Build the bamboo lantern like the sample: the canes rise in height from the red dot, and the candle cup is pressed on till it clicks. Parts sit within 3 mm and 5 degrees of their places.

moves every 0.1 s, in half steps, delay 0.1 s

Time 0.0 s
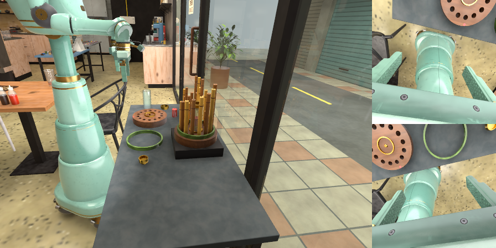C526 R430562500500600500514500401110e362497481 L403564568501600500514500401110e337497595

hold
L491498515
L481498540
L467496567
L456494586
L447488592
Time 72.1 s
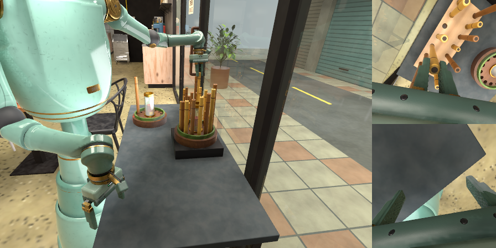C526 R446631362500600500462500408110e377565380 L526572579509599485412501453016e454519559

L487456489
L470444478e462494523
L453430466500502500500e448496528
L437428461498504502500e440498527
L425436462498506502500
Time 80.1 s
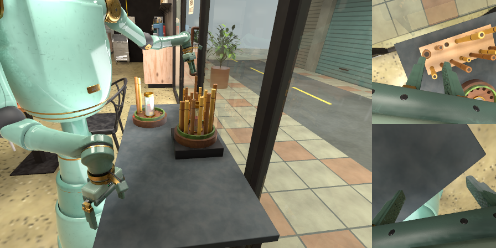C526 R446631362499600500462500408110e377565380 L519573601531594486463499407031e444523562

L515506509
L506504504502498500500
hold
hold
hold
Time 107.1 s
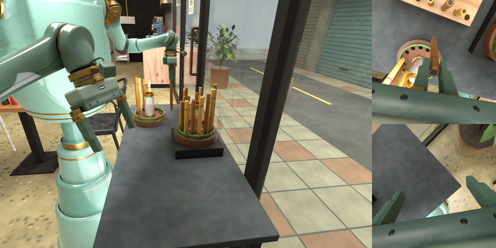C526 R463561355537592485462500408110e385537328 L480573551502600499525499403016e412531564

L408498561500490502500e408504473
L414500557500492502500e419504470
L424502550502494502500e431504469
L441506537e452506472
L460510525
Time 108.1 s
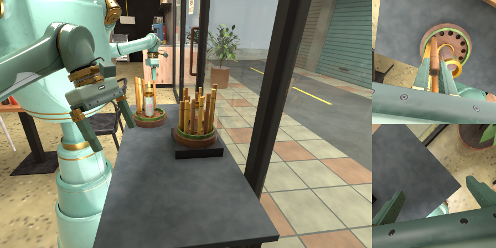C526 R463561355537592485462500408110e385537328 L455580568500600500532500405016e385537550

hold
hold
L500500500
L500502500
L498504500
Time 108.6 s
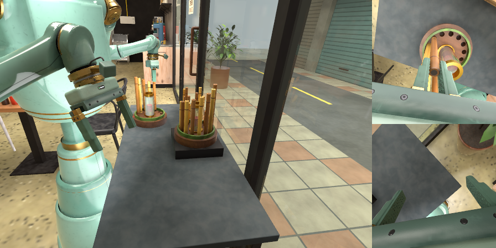C526 R463561355537592485462500408110e385537328 L455581568500600501531500405016e386540548

L498506500
L500508500
L500510500
L500510500
L500510500
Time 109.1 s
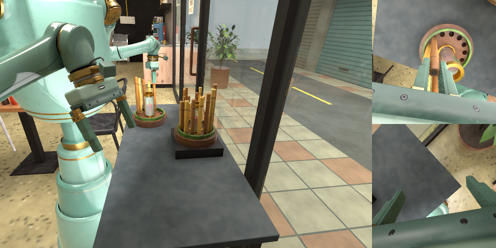C526 R463561355537592485462500408110e385537328 L454584568500600500531500405016e386541547

L500510500
L500510500
L498510500
L498510500
L500510500
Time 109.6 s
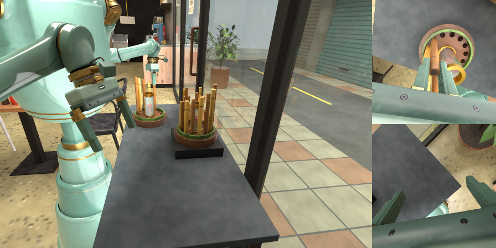C526 R463561355537592485462500408110e385537328 L454587568500600500532500405016e386543545

L500510500
L500510500
L500510500
L500510500
L500510500
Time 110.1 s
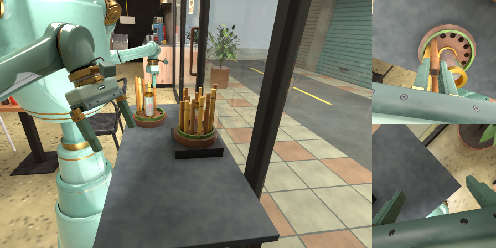C526 R463561355537592485462500408110e385537328 L455589568500600500531500405016e387544543

L500510500e505510488
L500508500
hold
hold
hold
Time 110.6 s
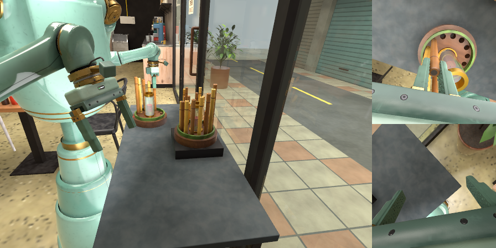C526 R463561355537592485462500408110e385537328 L455591568501600501531500405016e387546541

hold
hold
hold
hold
hold
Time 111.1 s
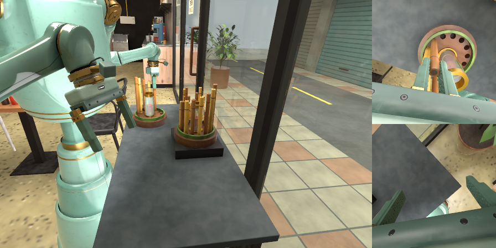C526 R463561355537592485462500408110e385537328 L455591568501600500531500405016e387546541

L500500500500500500515
L500500500500500500507
hold
hold
L500488500
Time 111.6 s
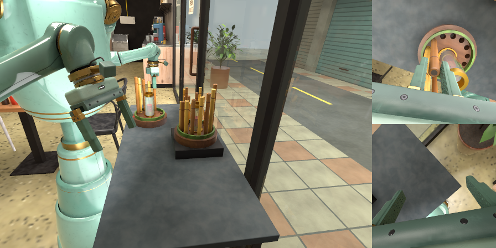C526 R463561355537592485462500408110e385537328 L455591568501600500531500405023e387546541

L500468500
L500458500
L504464500
L520470498498500500508
L546470498e537482539
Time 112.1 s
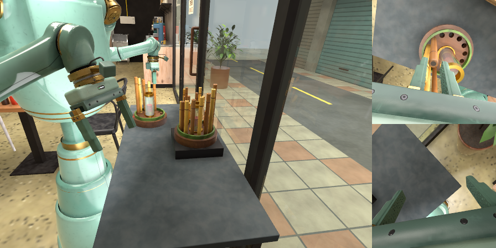C526 R463561355537592485462500408110e385537328 L455584568501600501532500405023e386542546

L572470498500504500500e564482547
L592472499500506500500e582480552
L602480500500508500500e594484543
L604494500500508500500e598492527
L604504500500510498500e599496512
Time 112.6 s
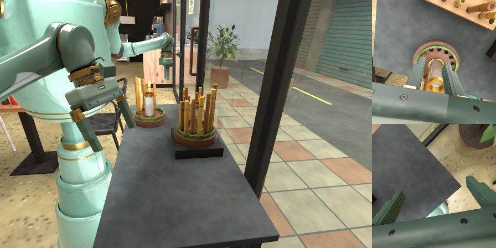C526 R463561355537592485462500408110e385537328 L477577567500600500527500404031e404536558

L604510500500510498500e600498502
L606512500500508498500e602498494
L606514498500508498500e601494488
L606514498500510498500e601492480
L604514498500510498500e602490472
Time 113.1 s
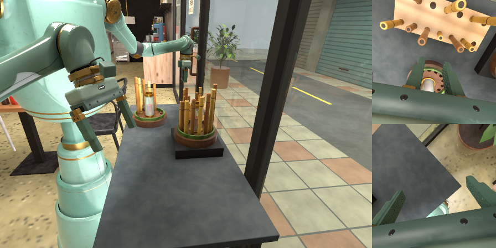C526 R463561355537592485462500408110e385537328 L506580567499600500519500402031e432535559

L594514499502508498500e594488467
L580512498
L558512498
L536510497
L518508497
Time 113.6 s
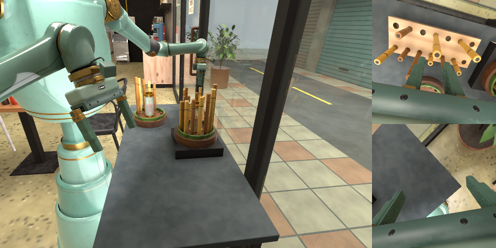C526 R463561355537592485462500408110e385537328 L526584568499600500515500401031e455531551

L508506497500502498500
hold
hold
hold
L500514498
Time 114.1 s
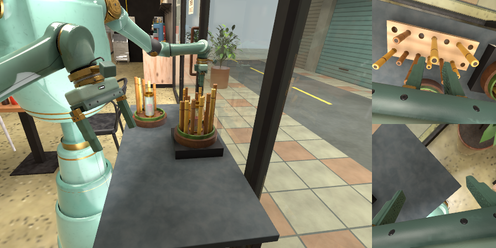C526 R463561355537592485462500408110e385537328 L528585567500600500514500401031e457530550

L500528498
L500538498
L500538500
L498530500
L498520500
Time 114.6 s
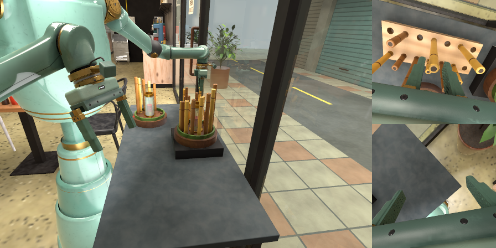C526 R463561355537592485462500408110e385537328 L528593567500600500514500401031e458532548

hold
L500502500
hold
L500498500500500498469
L500498500
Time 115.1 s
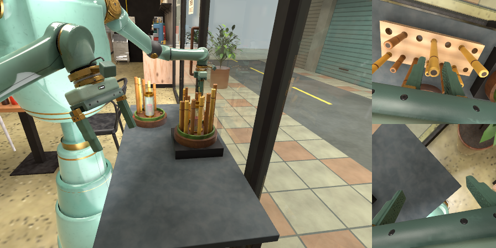C526 R463561355537592485462500408110e385537328 L528595567500600500514500401031e458532547

hold
hold
L500496500
L500474500
L500452500
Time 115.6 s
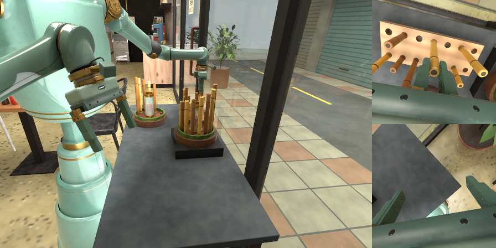C526 R463561355537592485462500408110e385537328 L528594567501600500514500401016e458533547

L498442500
L496444500500500502500
L490442505
L479440508
L457430509500506500500
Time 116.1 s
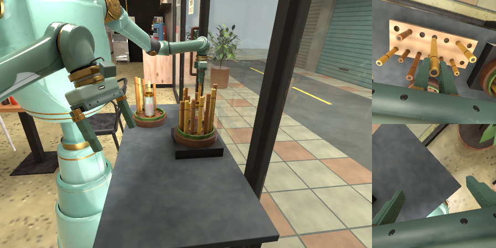C526 R463561355537592485462500408110e385537328 L526579567501600501514500401016e456530551

L436422509498512500500e441484545
L418430504498516502500e427488544
L406450499498518502500e417494539
L397476492498518502500
L391498488500518504500e397504522
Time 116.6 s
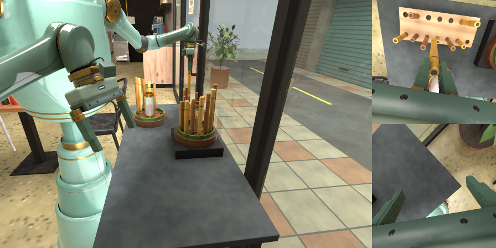C526 R463561355537592485462500408110e385537328 L507563569502600500502500400016e439527562

L391516486500518504500
L393528486498518504500e395520496
L393538488498516502500e394522484
L395540490500516502500e397528470
L403540489500514502500e408536455
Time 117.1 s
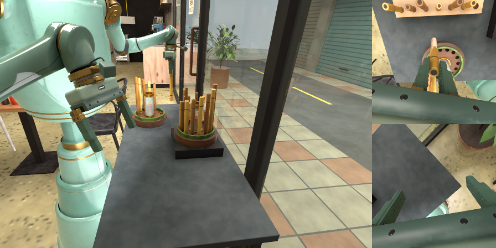C526 R463561355537592485462500408110e385537328 L479569565501600500486501401016e411532563

L415538491498510502500e422536450
L437532493
L460528497500502502500
L482532499
L494538498
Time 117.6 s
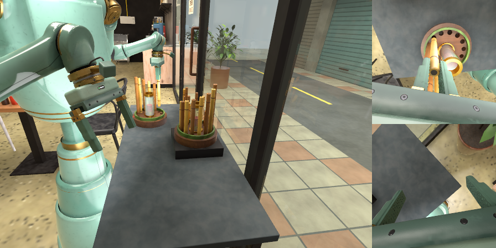C526 R463561355537592485462500408110e385537328 L462578564500600500480500402016e393540551

L500536498e505532465
L500526498
L500512500
hold
hold
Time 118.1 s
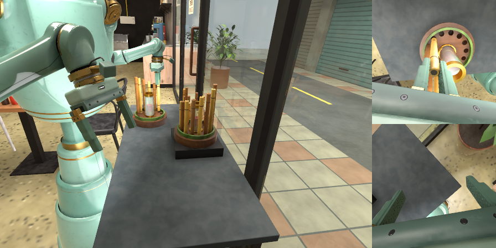C526 R463561355537592485462500408110e385537328 L462584563500600500480500402016e394546544

hold
hold
L500500500
L500502500
L502506502
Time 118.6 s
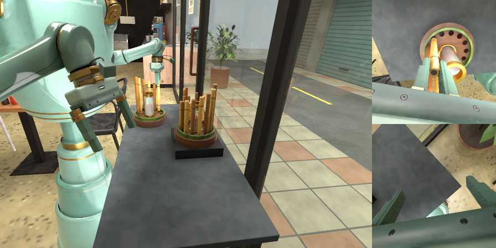C526 R463561355537592485462500408110e385537328 L462585563500600500480500402016e394546544

L502508502
L500510500
L500510500
L500510500
L500510500
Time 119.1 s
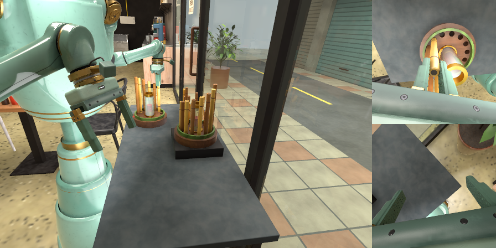C526 R463561355537592485462500408110e385537328 L462587564500600500480500402016e394548543

L500510498
L500510500
L498510500
L498510500e503510486
L500510500
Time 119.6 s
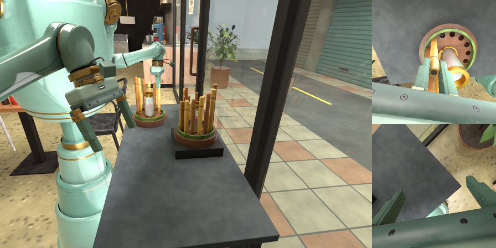C526 R463561355537592485462500408110e385537328 L462590564500600500480500402016e395549541

L500510500
L500510500
L500510500
L500510500
L500510500
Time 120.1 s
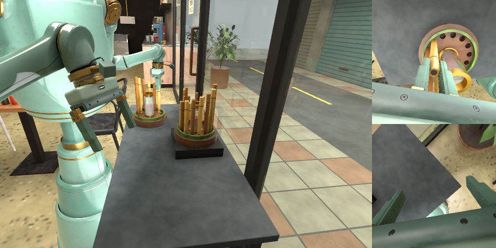C526 R463561355537592485462500408110e385537328 L462593564500600500480500402016e395551538

L500508498
L500506500
hold
hold
L498500500
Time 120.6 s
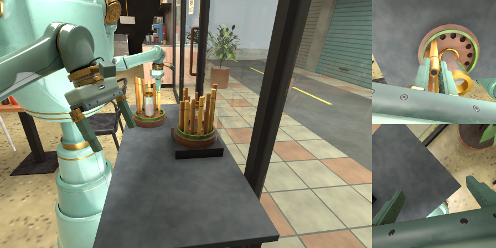C526 R463561355537592485462500408110e385537328 L462594564500600500480500402016e396552537

L498500500500500500515
L500500500500500500508
L500500500
hold
L500496500
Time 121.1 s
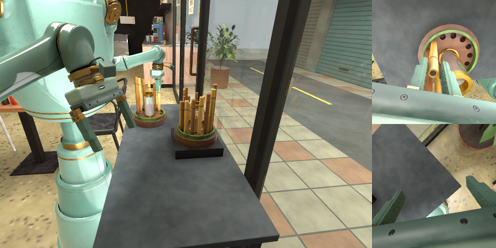C526 R463561355537592485462500408110e385537328 L462595564500600500480500402024e396552537

L500480500
L500464500e498488520
L502462500
L506470502
L527478508
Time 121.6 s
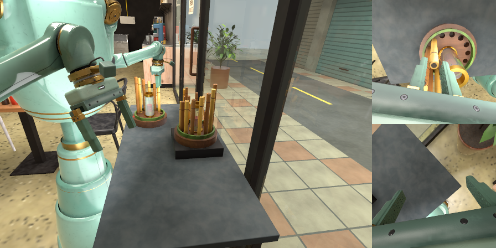C526 R463561355537592485462500408110e385537328 L462588563500600500480500402024e395550540

L549484514500500500507
L572488521e571494531
L588490523e586494527
L596492527e594490525
L596494529e596488517
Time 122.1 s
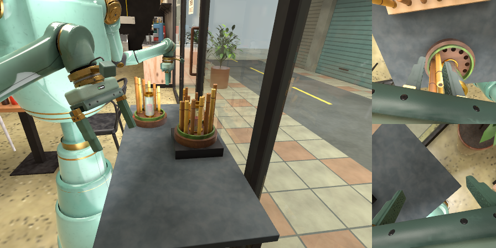C526 R463561355537592485462500408110e385537328 L479584568500600500480500402031e409547549

L594500527e595488507
L590508525e590488499
L576512522
L558514518
L537512511
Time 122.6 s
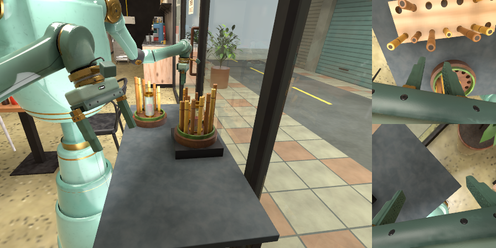C526 R463561355537592485462500408110e385537328 L502586575499600500480500402031e433543551

L520510504
L508506501
hold
hold
hold
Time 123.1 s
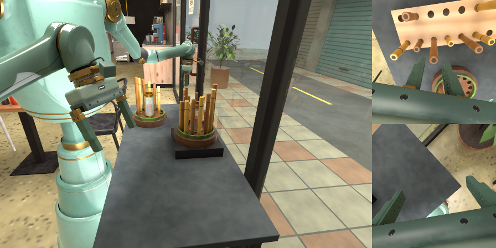C526 R463561355537592485462500408110e385537328 L506588576500600500480500402031e439542551

L500514500
L500528500
L500538500
L500540500
L500532500
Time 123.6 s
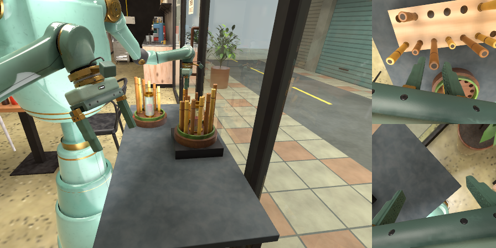C526 R463561355537592485462500408110e385537328 L506594576500600500480500402031e439543549

L500518500
L498508500
hold
hold
L500498500500500500469
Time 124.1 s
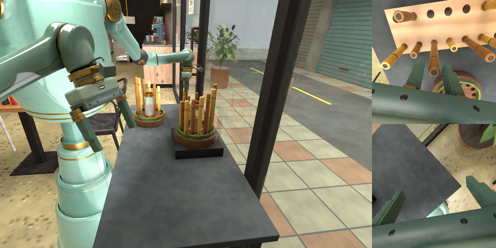C526 R463561355537592485462500408110e385537328 L506598576500600500480500402031e439543549

hold
hold
hold
L500494500
L500474500
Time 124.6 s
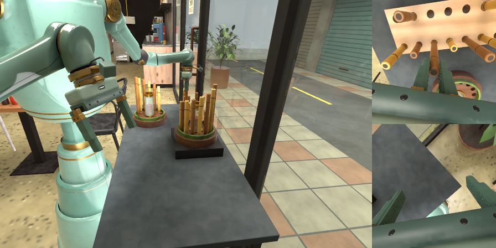C526 R463561355537592485462500408110e385537328 L506598576500600500480500402016e439543549

L500452500
L498446500
L496450498
L488458495e492498505
L477464490500502500500e480504502
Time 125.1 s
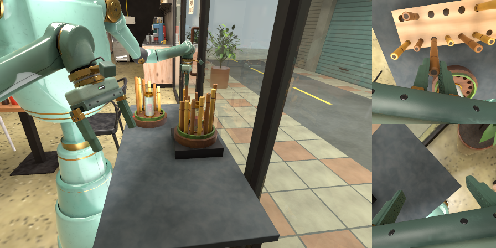C526 R463561355537592485462500408110e385537328 L506586576501600501480501402016e438542551

L454462477500514500500
L431458467500528500500e426494526
L419460460498534502500e411480537
L415466458498538502500e407468539
L412478457498538502500e408472527
